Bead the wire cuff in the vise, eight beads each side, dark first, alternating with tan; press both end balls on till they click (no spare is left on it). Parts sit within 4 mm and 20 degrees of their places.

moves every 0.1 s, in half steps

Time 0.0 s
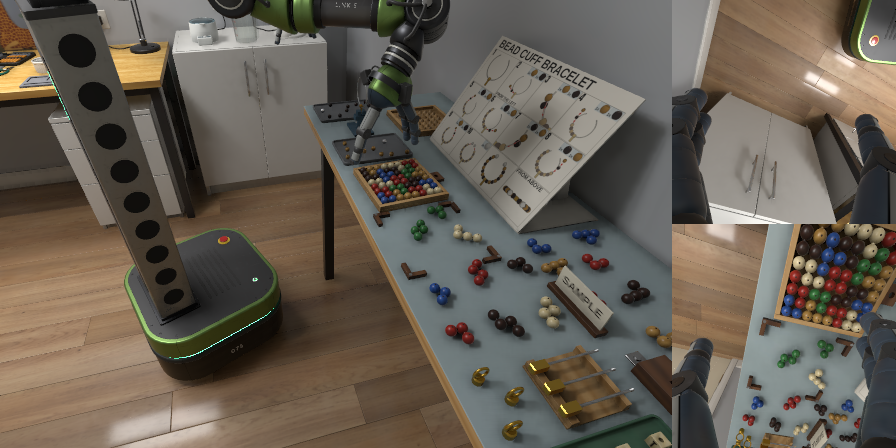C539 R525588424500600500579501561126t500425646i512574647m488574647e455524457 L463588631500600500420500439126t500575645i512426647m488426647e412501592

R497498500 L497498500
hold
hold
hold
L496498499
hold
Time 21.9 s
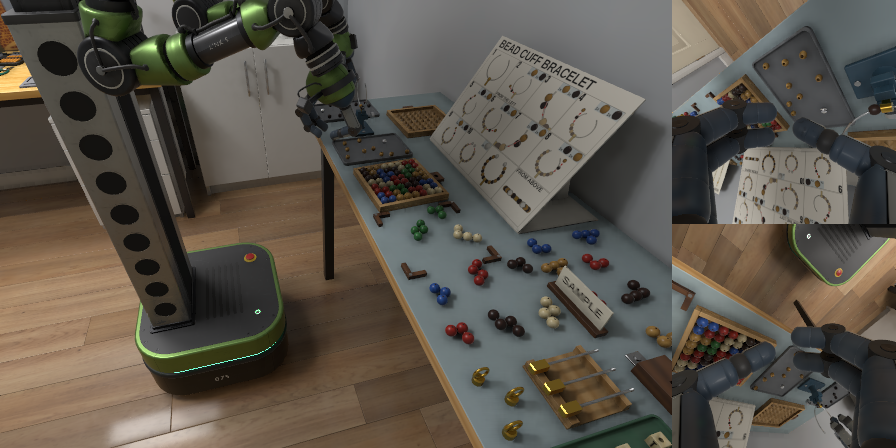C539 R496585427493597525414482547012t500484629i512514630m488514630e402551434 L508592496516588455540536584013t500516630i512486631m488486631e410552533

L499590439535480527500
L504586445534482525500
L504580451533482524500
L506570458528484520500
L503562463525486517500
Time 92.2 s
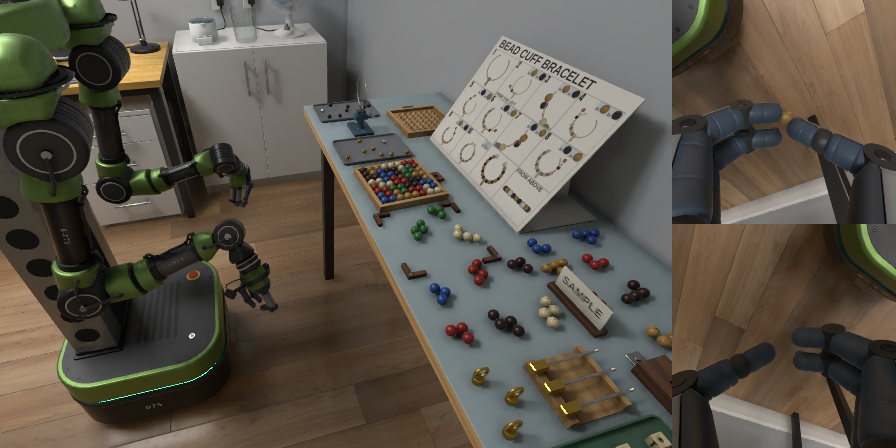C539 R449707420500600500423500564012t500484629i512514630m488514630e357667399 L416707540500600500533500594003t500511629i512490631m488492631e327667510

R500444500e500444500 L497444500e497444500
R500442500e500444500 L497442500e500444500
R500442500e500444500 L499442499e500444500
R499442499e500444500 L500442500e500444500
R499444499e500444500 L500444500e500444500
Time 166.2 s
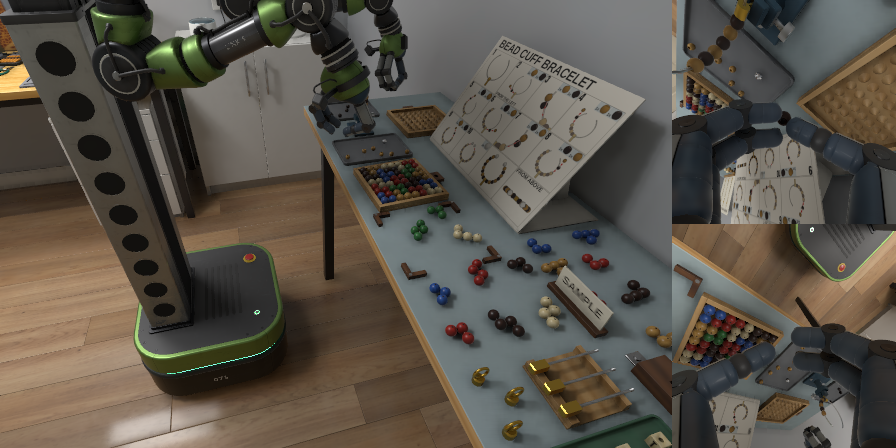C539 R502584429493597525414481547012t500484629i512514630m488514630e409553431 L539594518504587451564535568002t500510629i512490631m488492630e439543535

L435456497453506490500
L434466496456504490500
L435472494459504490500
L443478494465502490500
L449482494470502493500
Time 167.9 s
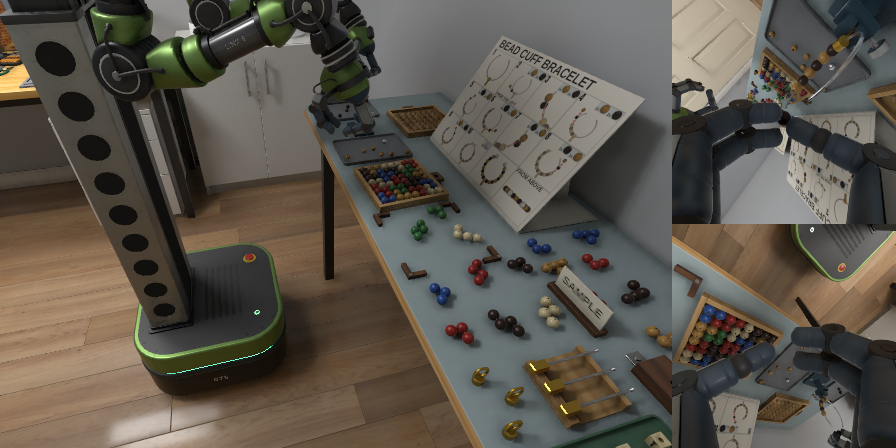C539 R502584429493597525414481547012t500484629i512514630m488514630e409553431 L520585514509558419571553546002t500510629i512490631m488492630e417551539

L501506490
L500506492
L500506492
L499506490
L500506489
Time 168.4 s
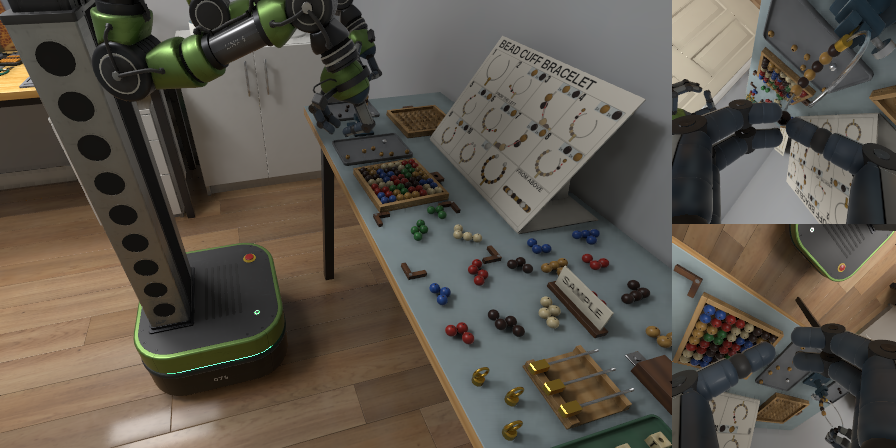C539 R502584429493597525414481547012t500484629i512514630m488514630e409553431 L520586512509558419571553546002t500510629i512490631m488492630e417551539

L500506489
L501506490
L501506490
L500506492
L500508492
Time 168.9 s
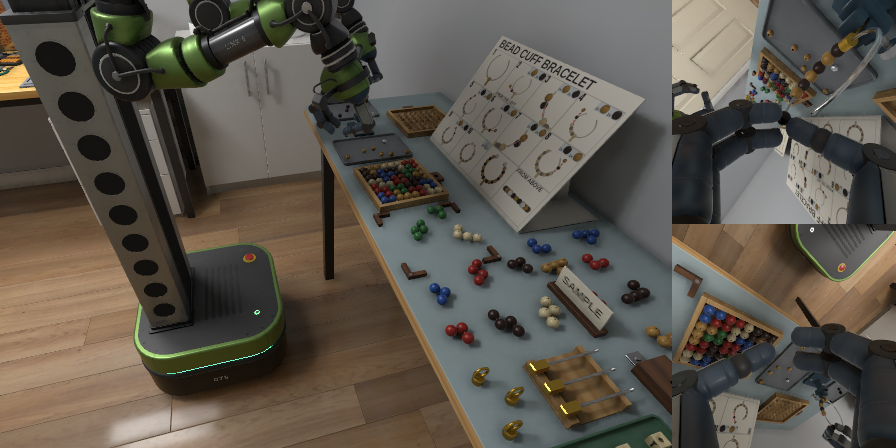C539 R502584429493597525414481547012t500484629i512514630m488514630e409553431 L521588510509558419571553546002t500510629i512490631m488492630e417551539

L500508492
hold
L500504494
hold
hold
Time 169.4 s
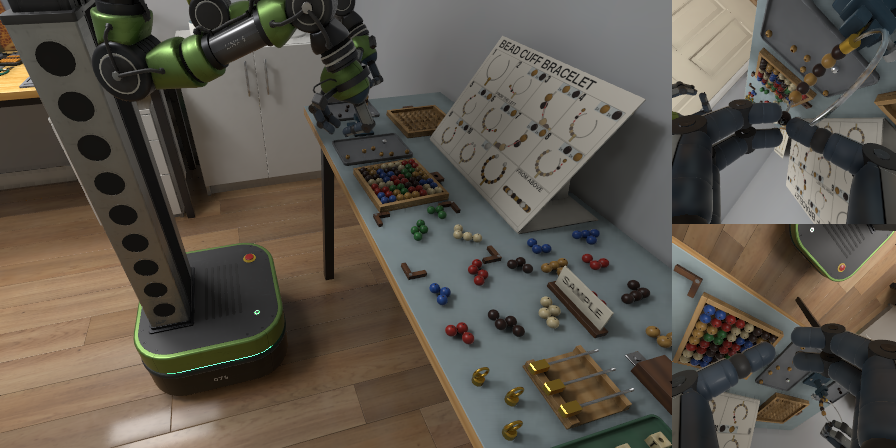C539 R502584429493597525414481547012t500484629i512514630m488514630e409553431 L521589509509558419571553546002t500510629i512490631m488492630e417551538

hold
Lt500499500
Lt500499500i500501500
Lt500501500i500499500m500499500
Lt500502500i500498500m500497500
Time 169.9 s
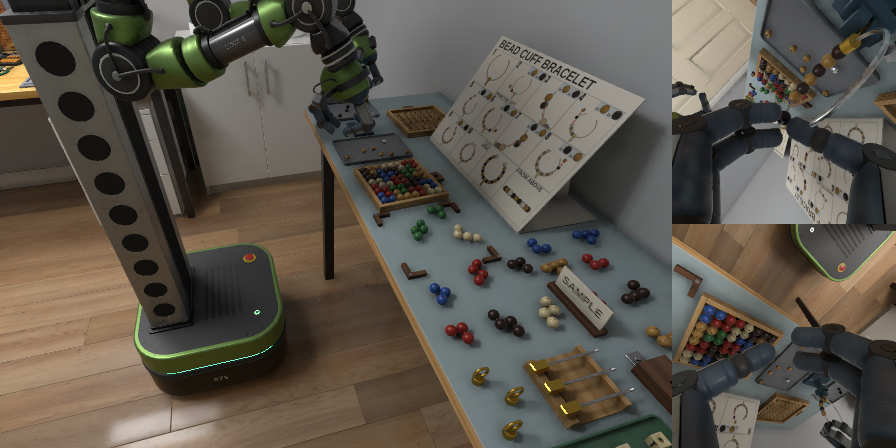C539 R502584429493597525414481547012t500484629i512514630m488514630e409553431 L521589509509558419571553546003t500511630i512489632m488492630e417551538

Lt500504500i500496500m500496500
Lt500504500m500495500
Li500497499
Li500499499
L499498501
L497494506
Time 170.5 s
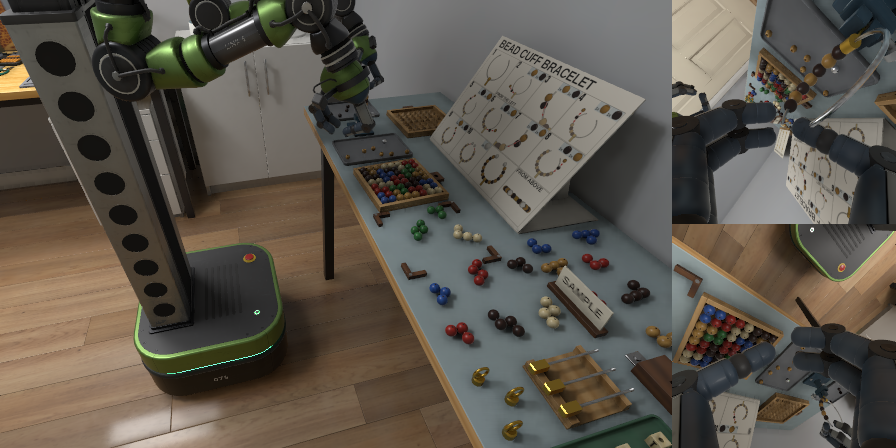C539 R502584429493597525414481547012t500484629i512514630m488514630e409553431 L521589509509558419571553546012t500515630i512485631m488487630e417551538

L494488511
L493476521501500499500
L492468525506502497500
L497462517514506497500
L503462500525512497500
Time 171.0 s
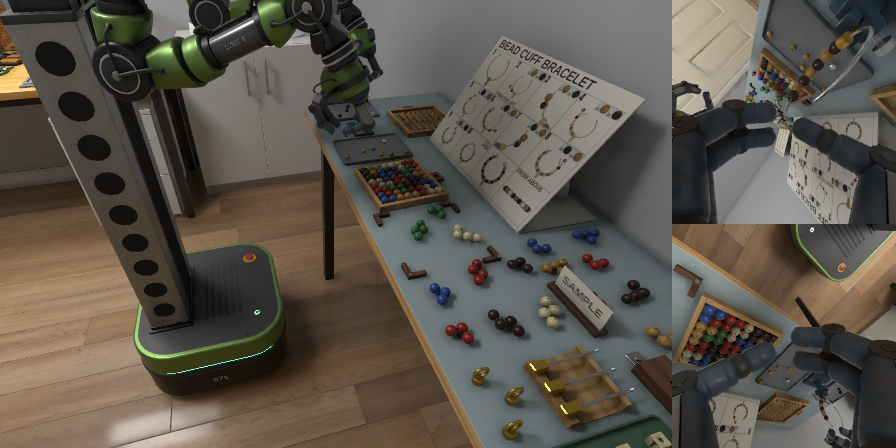C539 R502584429493597525414481547012t500484629i512514630m488514630e409553431 L520585512509560420572551546012t500515630i512485631m488487630e417551539

L510464482535516496500
L514472469541520496500
L511486458544522496500
L510504451545522494500
L503528443545524494500
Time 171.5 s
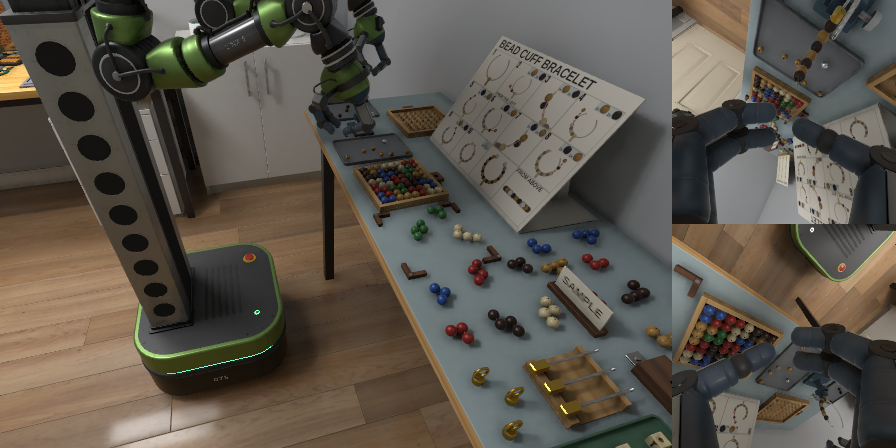C539 R502584429493597525414481547012t500484629i512514630m488514630e409553431 L523581507501579439580536548012t500515630i512485631m488487630e423549535

L500548438544524493500
L494566432542524494500
L493576431544524493500
L490582431544524493500
L489584432542524494500
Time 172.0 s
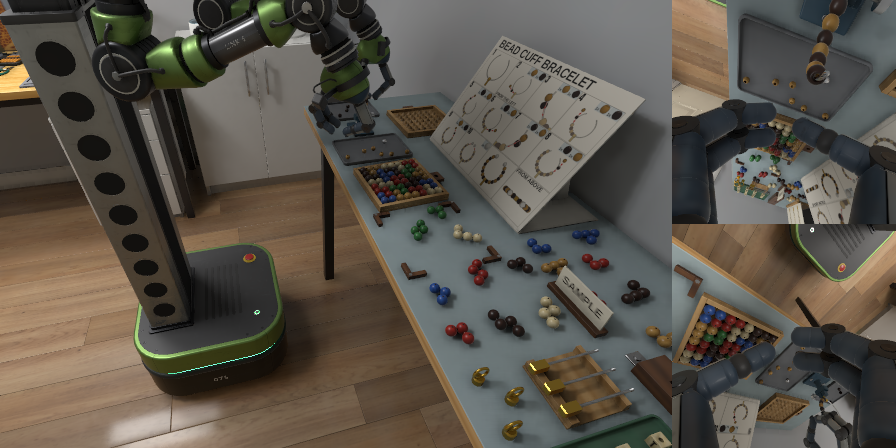C539 R502584429493597525414481547012t500484629i512514630m488514630e409553431 L522594494497594466589518542012t500515630i512485631m488486630e425548528

L487584436540522494500
L487582442535522493500
L489574449530520493500
L489566458525518494500
L490554465521514496500
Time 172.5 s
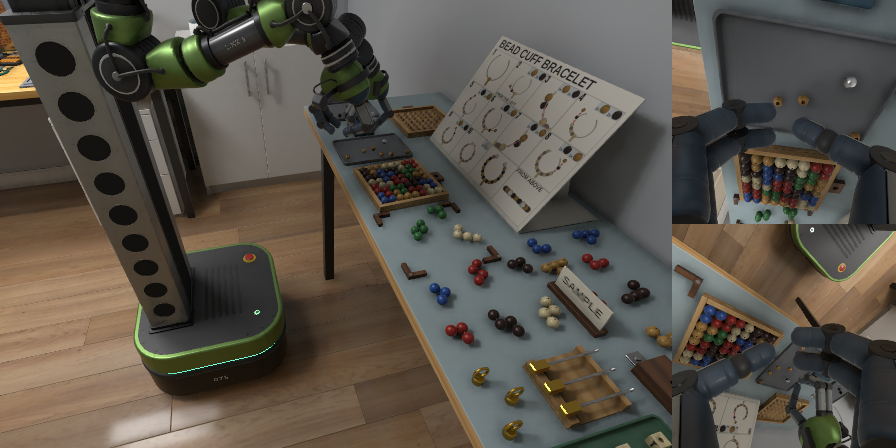C539 R502584429493597525414481547012t500484629i512514630m488514630e409553431 L520611483497600491595506531012t500515630i512485631m488486630e428546520

L493544473517510497500
L493534482511506497500
L496522490507504499500
L496512496
hold
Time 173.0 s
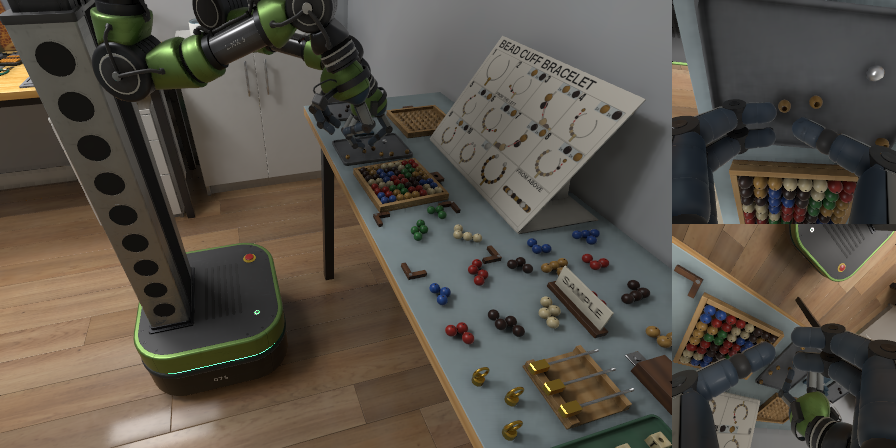C539 R502584429493597525414481547012t500484629i512514630m488514630e409553431 L520618479498600499596502527012t500515630i512485631m488486630e430544516

hold
hold
L497504503
L497508503
L497514503
L497518503
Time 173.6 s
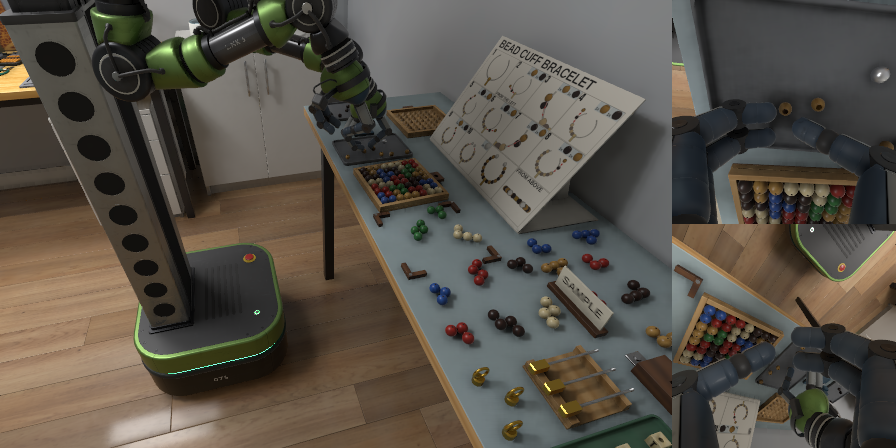C539 R502584429493597525414481547012t500484629i512514630m488514630e409553431 L519619479498600499596502527012t500515630i512485631m488486630e430544516

L497520503
L499518501
L497512500
L497506500
hold
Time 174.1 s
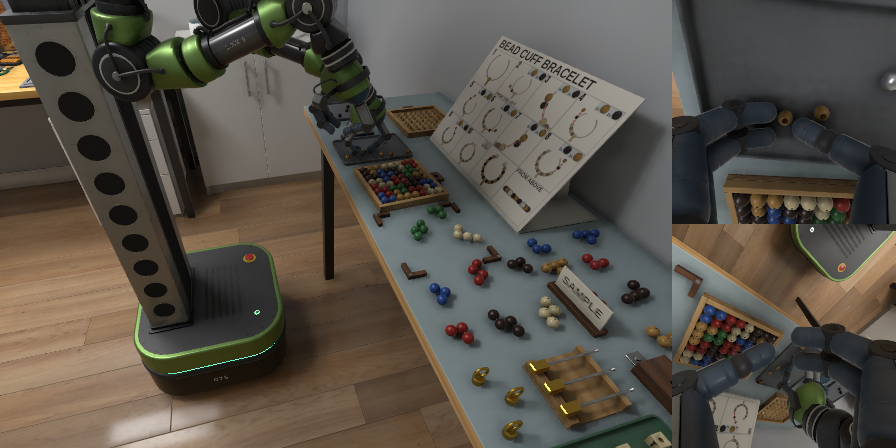C539 R502584429493597525414481547012t500484629i512514630m488514630e409553431 L519623479498600500596502527012t500515630i512485631m488486630e431544516

hold
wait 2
Lt500495500i500505500m500504501
hold
Lt500495500i500505500m500505500
Lt500495500i500505500m500506500
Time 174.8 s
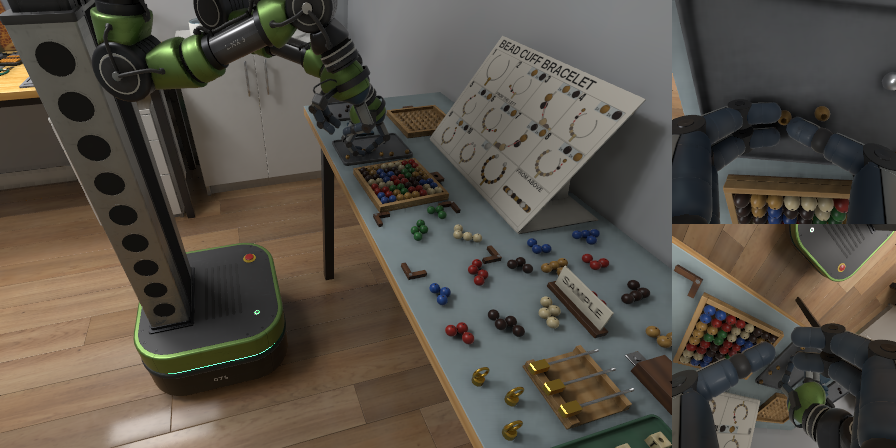C539 R502584429493597525414481547012t500484629i512514630m488514630e409553431 L519623479498600499596502527004t500511630i512489631m488491631e431544516

Lt500501500i500500499m500506500
Lt500499499i500502499m500500499
hold
L499500501
hold
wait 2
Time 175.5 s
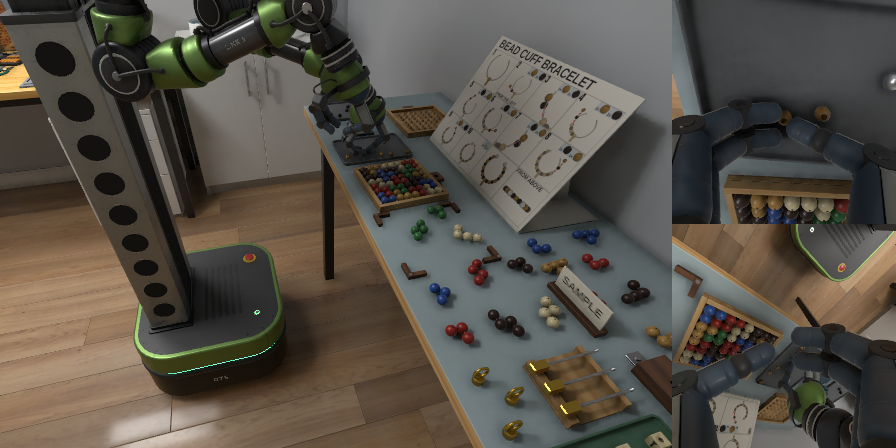C539 R502584429493597525414481547012t500484629i512514630m488514630e409553431 L519623479498600499596502527003t500511629i512489631m488492630e431544516

L499496501
L499492501
L499486501
L497474503499500499500
L496460510494496500500
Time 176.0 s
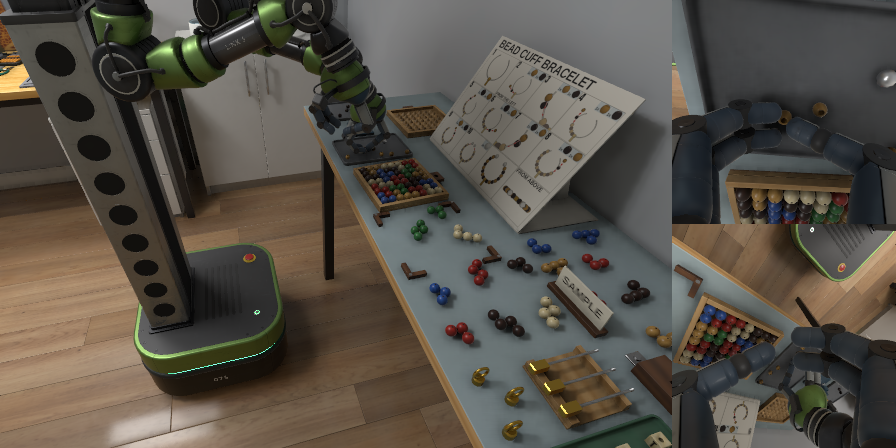C539 R502584429493597525414481547012t500484629i512514630m488514630e409553431 L519620479498600499596502527003t500511629i512489631m488492630e430544516

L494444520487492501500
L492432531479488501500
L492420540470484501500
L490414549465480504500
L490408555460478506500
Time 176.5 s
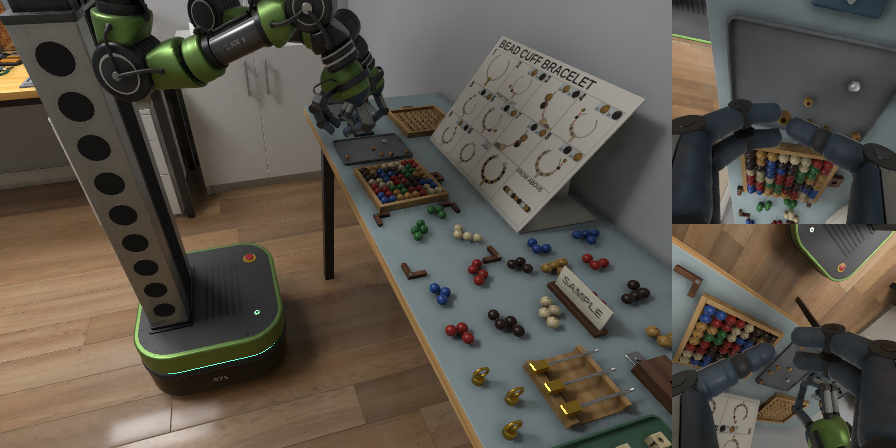C539 R502584429493597525414481547012t500484629i512514630m488514630e409553431 L518606486498598482593509536003t500511629i512489631m488492630e424548523

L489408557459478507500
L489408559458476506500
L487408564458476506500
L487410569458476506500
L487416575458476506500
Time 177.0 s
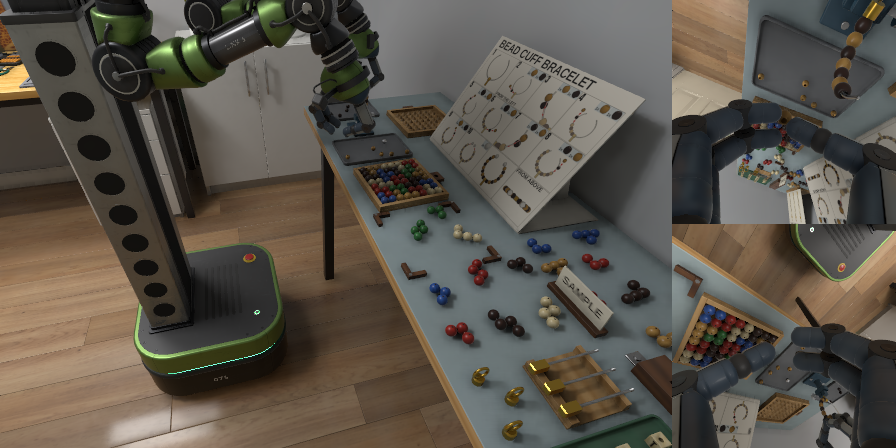C539 R502584429493597525414481547012t500484629i512514630m488514630e409553431 L516587498500588453585524546003t500511629i512489631m488492630e418551531

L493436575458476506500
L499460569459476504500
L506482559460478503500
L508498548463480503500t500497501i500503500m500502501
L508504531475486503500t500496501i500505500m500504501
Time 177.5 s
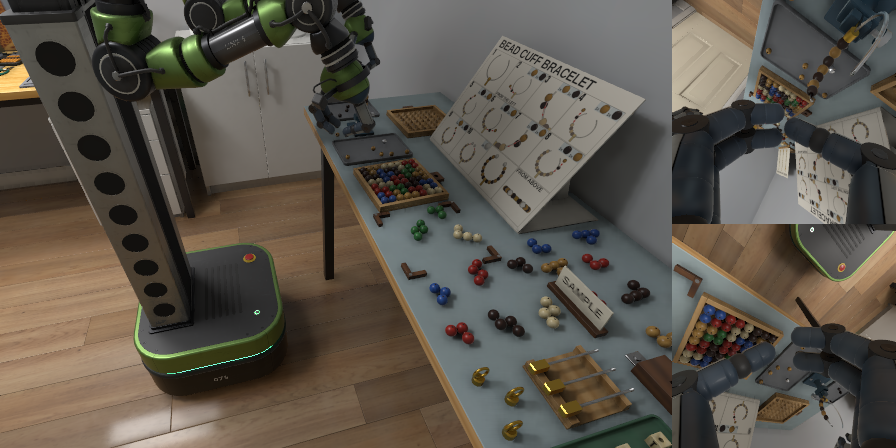C539 R502584429493597525414481547012t500484629i512514630m488514630e409553431 L517581510507572431577540550000t500508629i512492631m488492630e415551537

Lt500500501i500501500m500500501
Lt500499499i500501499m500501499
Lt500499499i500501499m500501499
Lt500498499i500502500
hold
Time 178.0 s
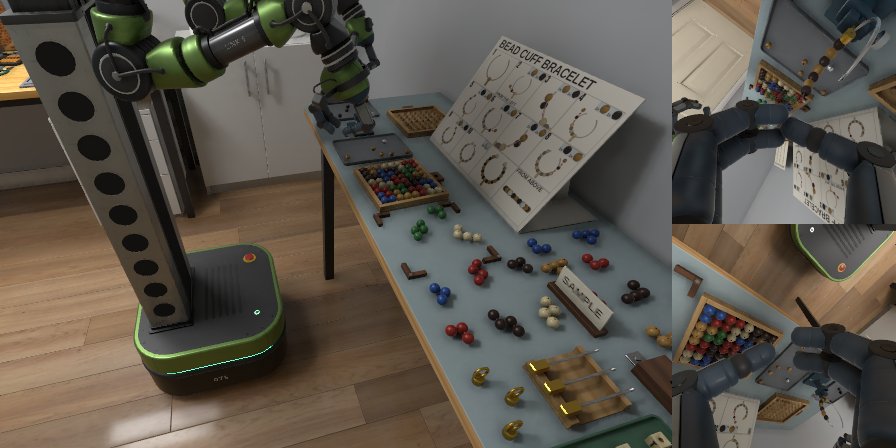C539 R502584429493597525414481547012t500484629i512514630m488514630e409553431 L518581511508570429576542550000t500506629i512495630m488494630e415551537

hold
hold
hold
L494496500501498501500i500500499
L490494499504496501500t500503500i500497500m500497500
L480490497507492501500t500507500i500493500m500493500
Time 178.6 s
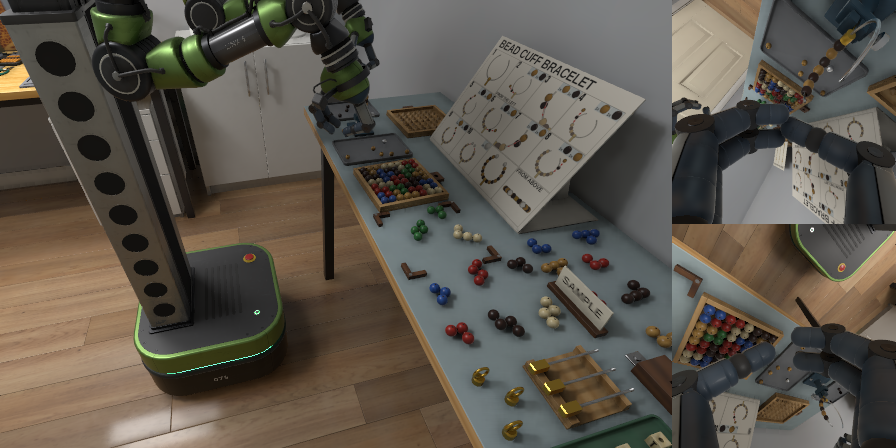C539 R502584429493597525414481547012t500484629i512514630m488514630e409553431 L517581511508570429575542551000t500507629i512495630m488494630e415552537

L472486494511488503500t500509501i500491501m500492501
L462486496517482506500i500493500
L453490496521476507500i500496500
L449502497524470510500t500501500
L445520499528466511500m500499500
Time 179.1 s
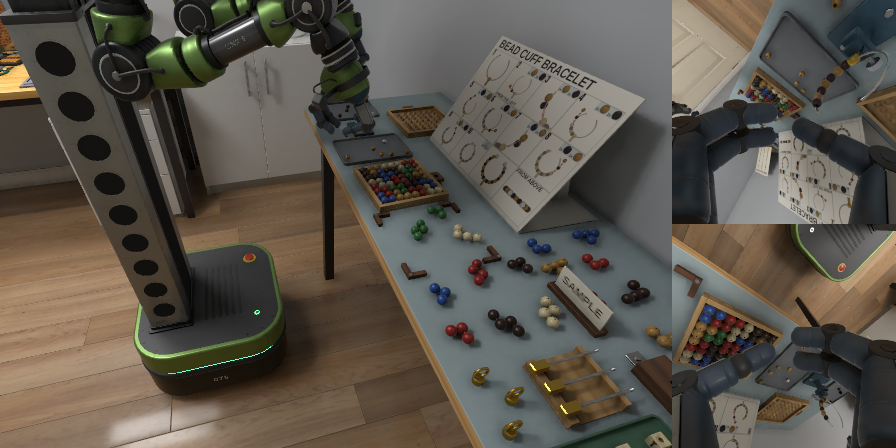C539 R502584429493597525414481547012t500484629i512514630m488514630e409553431 L510579510514578439566538565012t500515630i512486631m488487631e408553536

L446540503531464514500
L449560506531464514500
L455574506531464514500
L465584504531466514500
L480588503533466516500
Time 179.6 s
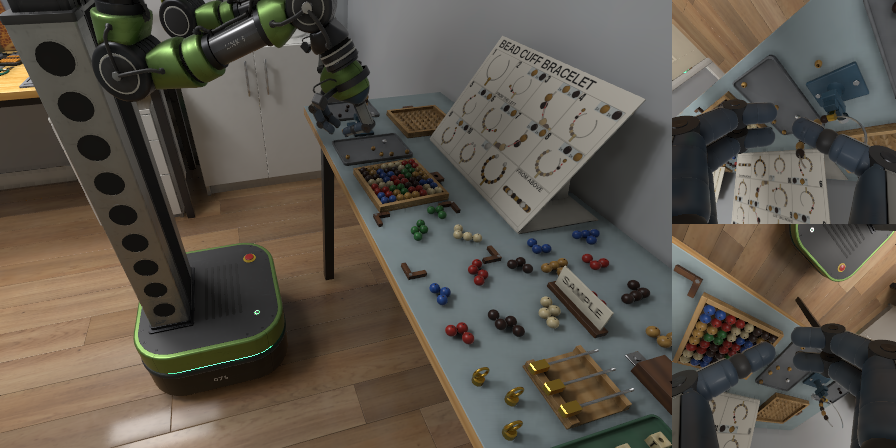C539 R502584429493597525414481547012t500484629i512514630m488514630e409553431 L501591511518591462543528586012t500515630i512486631m488486631e400554535

L497590500533466516500
L513586499530468516500
L523580497528472514500
L527572499524476513500
L527562499521480510500
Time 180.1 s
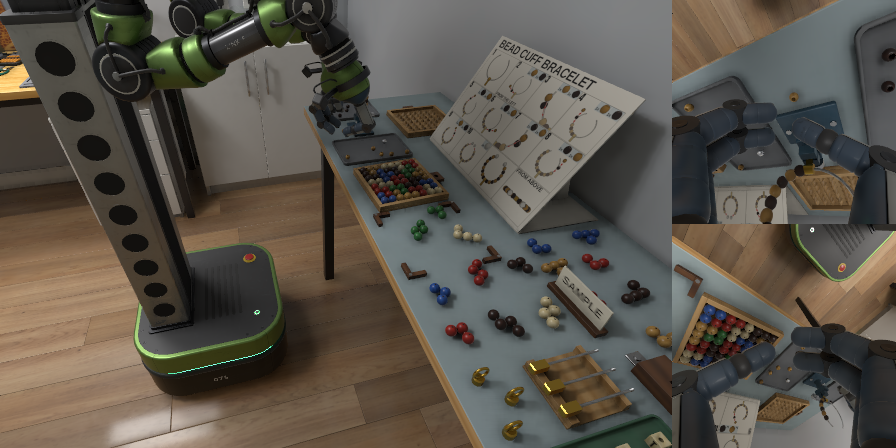C539 R502584429493597525414481547012t500484629i512514630m488514630e409553431 L503609512514598485521512597012t500515630i512486631m488486631e410552531

L523552500517484508500
L520542500513486507500
L513532501510490504500
L508522500
hold
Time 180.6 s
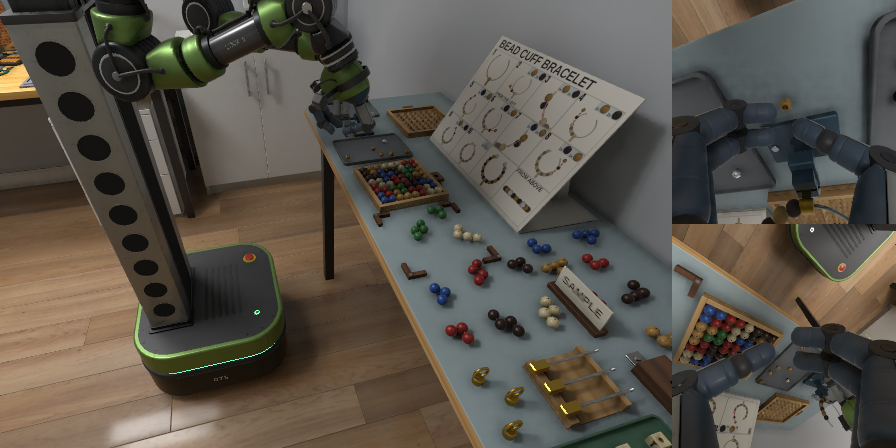C539 R502584429493597525414481547012t500484629i512514630m488514630e409553431 L507618512510599495512504599012t500515630i512486631m488486631e419550527

L500504500
hold
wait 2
L497502500500498500500
L497504500500496500500
L497508500500494500500
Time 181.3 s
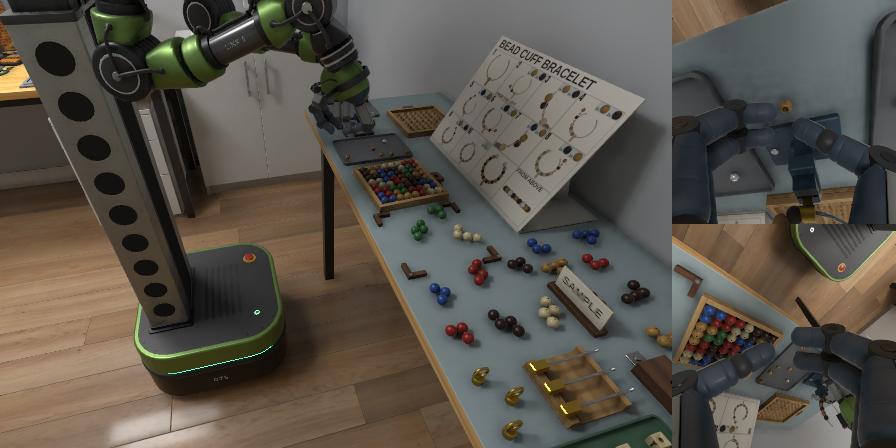C539 R502584429493597525414481547012t500484629i512514630m488514630e409553431 L507619512510599496511503599012t500515630i512486631m488486631e420550527

L499512501500492500500
L499514501500492500500
L499516501
L497516500
L497514500
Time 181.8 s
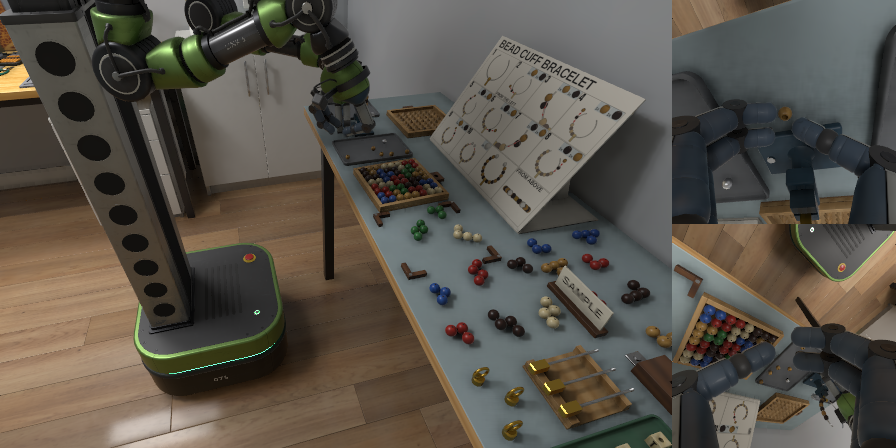C539 R502584429493597525414481547012t500484629i512514630m488514630e409553431 L507622512510599496506503600012t500515630i512486631m488486631e421549526

L497510500
L499506501
hold
hold
hold
Lt500496500i500504500m500504500
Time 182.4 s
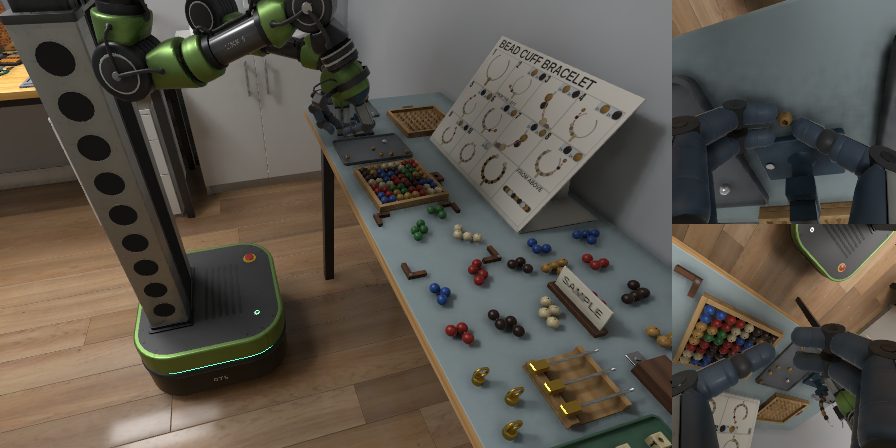C539 R502584429493597525414481547012t500484629i512514630m488514630e409553431 L507624512510599496506503600012t500515630i512486631m488486631e421549526

Lt500495500i500505500m500505500
Lt500495500i500505500m500505500
Lt500495500i500505500m500505500
L497500500t500500499i500500499m500505500
Lt500499499i500501499m500501499
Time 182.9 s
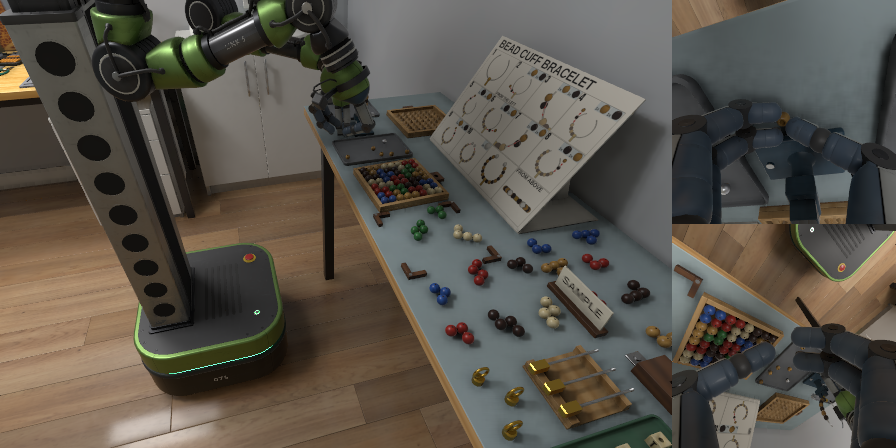C539 R502584429493597525414481547012t500484629i512514630m488514630e409553431 L507624512510599496506503600002t500510630i512489631m488493631e421549526

Lt500499499i500502498
hold
hold
hold
hold
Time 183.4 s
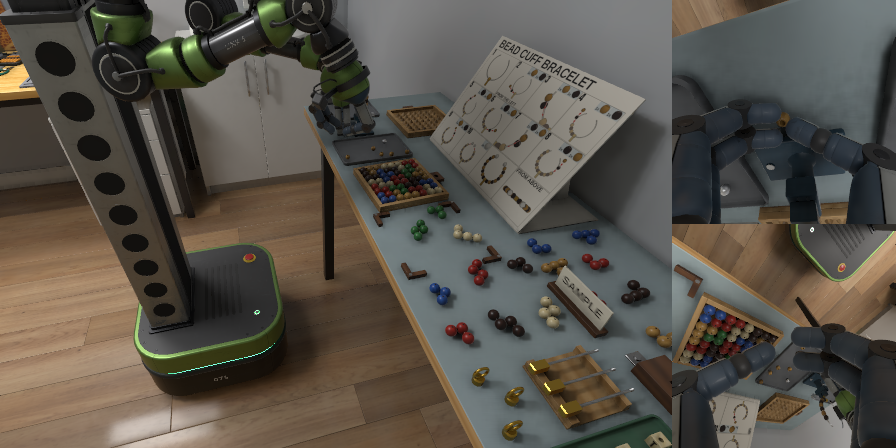C539 R502584429493597525414481547012t500484629i512514630m488514630e409553431 L507624512510599496506503600003t500510629i512489631m488492630e421549526

L499498501
L499496501
L500492500
L500490500
hold
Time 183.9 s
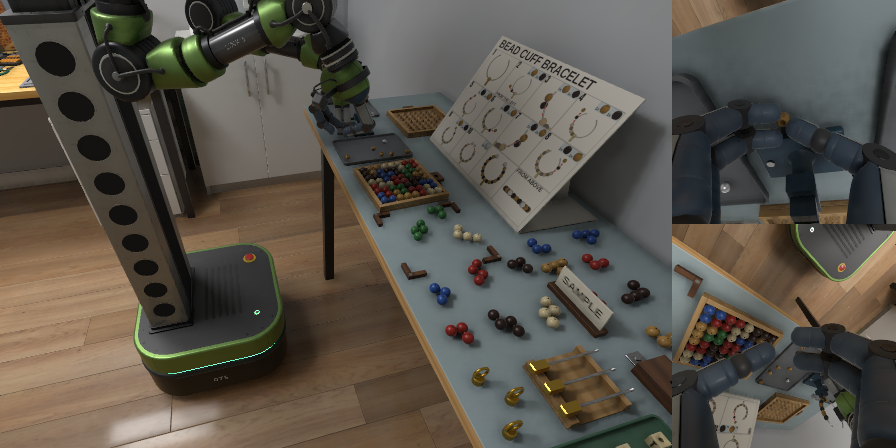C539 R502584429493597525414481547012t500484629i512514630m488514630e409553431 L507623512510599496506503600003t500510629i512489631m488492630e421549526

hold
L497498500
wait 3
L499492501
L496482501
L493466501496502499500
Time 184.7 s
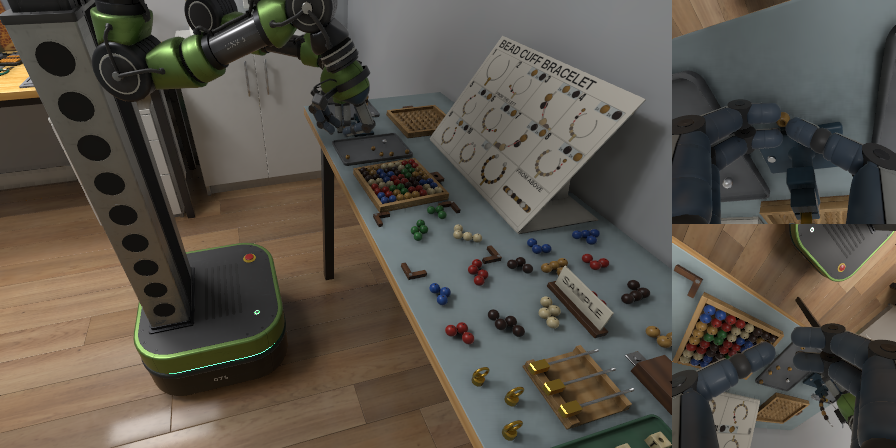C539 R502584429493597525414481547012t500484629i512514630m488514630e409553431 L507621512510599496507503600003t500510629i512489631m488492630e421549526

L486450503492506497500
L476436504484512493500
L467426504477518489500
L462416504472522483500
L463410506466526480500
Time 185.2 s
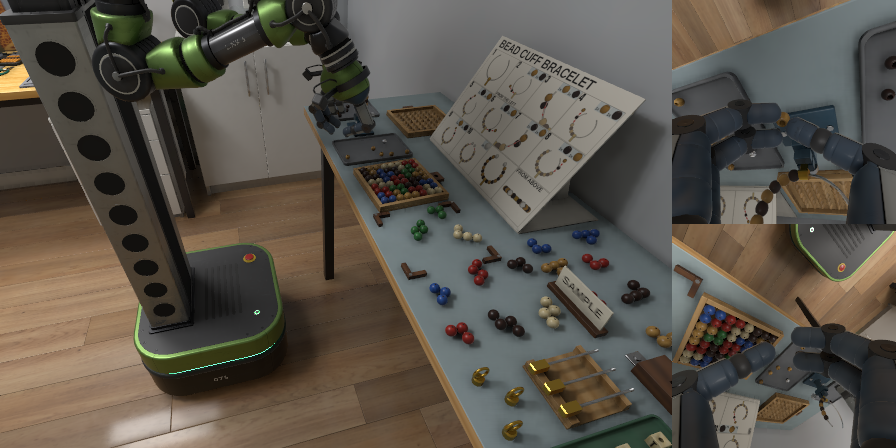C539 R502584429493597525414481547012t500484629i512514630m488514630e409553431 L502607512516597482517516597003t500510629i512489631m488492630e410552531

L470408507465528479500
L484408510465528479500
L506412511465528479500
L524414513463528480500
L538412516463528480500
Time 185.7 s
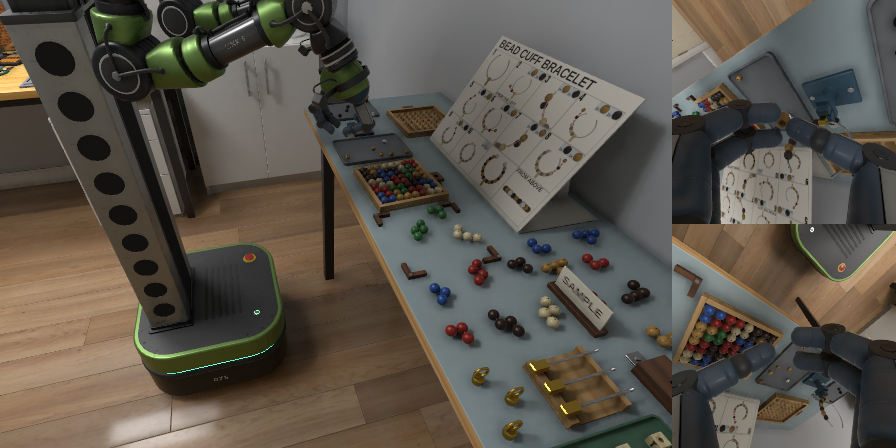C539 R502584429493597525414481547012t500484629i512514630m488514630e409553431 L502589513523586454539535585003t500510629i512489631m488492630e399554536

L545412517463528480500
L547420516465528479500
L545438514466526480500
L541462510469522480500
L538486507472520483500
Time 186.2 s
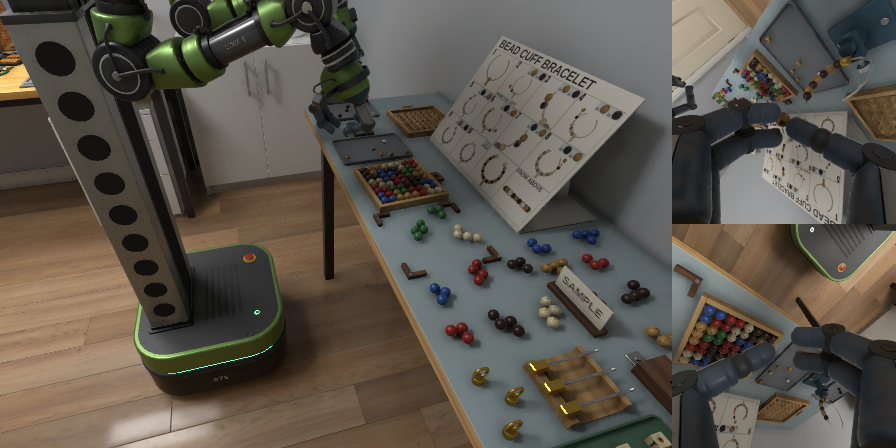C539 R502584429493597525414481547012t500484629i512514630m488514630e409553431 L512576515523569431559547566003t500510629i512489631m488492630e405553537

L534506506475518486500
L531520503476516487500
L525530500480512489500
L521532499482510490500
L517530497486508492500
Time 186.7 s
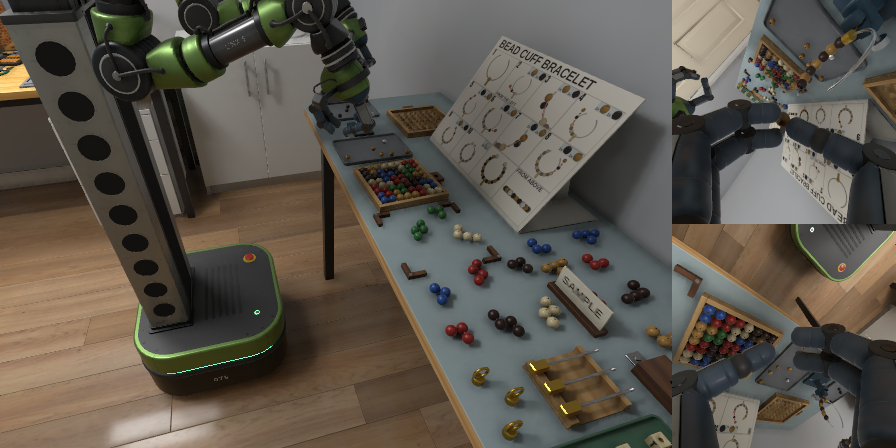C539 R502584429493597525414481547012t500484629i512514630m488514630e409553431 L518580515520556420569551552003t500510629i512489631m488492630e410553538

L514528497489506494500
L510522496493504496500
L504514496
L500508497499502499500
hold
